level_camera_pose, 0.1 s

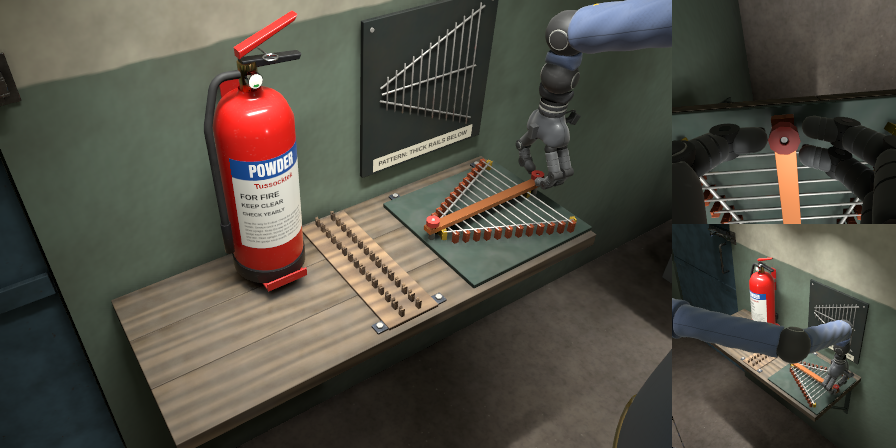R 464 867 1226, 0 100 0, 39 0 -92, 30, tips 0 -27 158, 15 26 160, -15 26 160. Base. Camera 925, -1 63 77, 100 2 0
R616717557500600500539500408030t500500500i500500500m500500500 B500500500

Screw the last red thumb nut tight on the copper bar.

R616717557500600500575500434030
